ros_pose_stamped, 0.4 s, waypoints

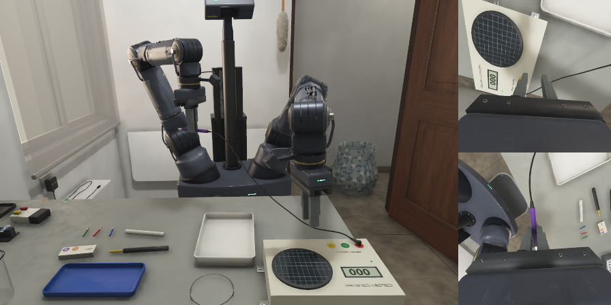R 323 -145 248, 0 0 -100, 89 -46 0, 9. L 651 118 107, 8 5 -100, -99 -7 -8, 28. Camera 1217 -98 454, -95 7 -31, 8 100 -3
right_pose: {position: {x: 0.3226, y: -0.1446, z: 0.2481}, orientation: {x: 0.855, y: 0.518, z: -0.002, w: 0.000}}
right_gripper: {position: 0.0087}
left_pose: {position: {x: 0.6510, y: 0.1180, z: 0.1068}, orientation: {x: -0.730, y: 0.682, z: -0.012, w: 0.043}}
left_gripper: {position: 0.0283}

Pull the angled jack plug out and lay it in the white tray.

right_pose: {position: {x: 0.3227, y: -0.1446, z: 0.2482}, orientation: {x: 0.855, y: 0.518, z: -0.002, w: 0.000}}
right_gripper: {position: 0.0000}
left_pose: {position: {x: 0.6764, y: 0.1810, z: 0.1123}, orientation: {x: -0.450, y: 0.891, z: 0.003, w: 0.060}}
left_gripper: {position: 0.0373}
